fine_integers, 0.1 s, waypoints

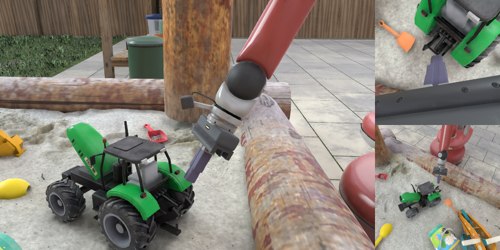R 647 204 159, 47 20 -86, 38 -92 0, 0. Camera 610 831 514, 7 -93 -36, -100 -7 0
64656,20367,15930,-28775,-5706,-7891,0

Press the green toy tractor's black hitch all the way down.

65075,20500,15403,-29019,-5275,-7811,0
